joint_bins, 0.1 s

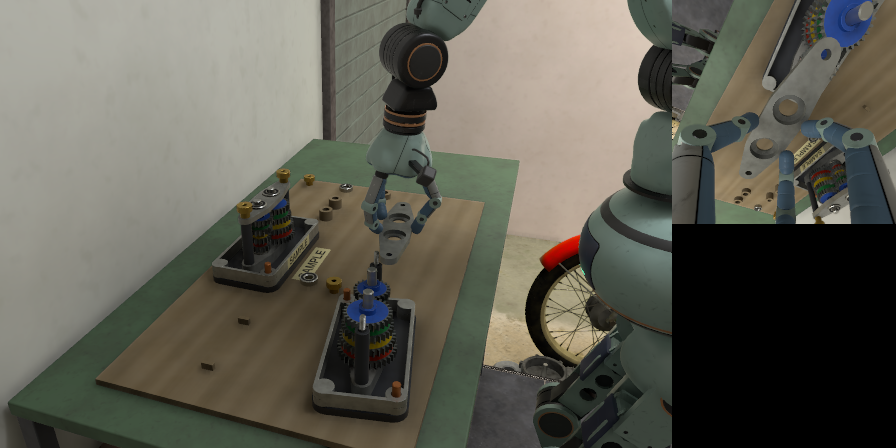R joints -28 23 119 -11 29 30, 387 197 946, 9 -1 -100, 99 12 9, 47, tips 0 -39 147, 22 17 145, -22 17 145. Torso joints 303. Base. Camera 197 990 1353, 30 -84 -45, -94 -33 -1

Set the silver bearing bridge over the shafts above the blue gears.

119 131 119 126 135 136 58 128 128 128 128 128 128 128 128 128 128 128 128 128
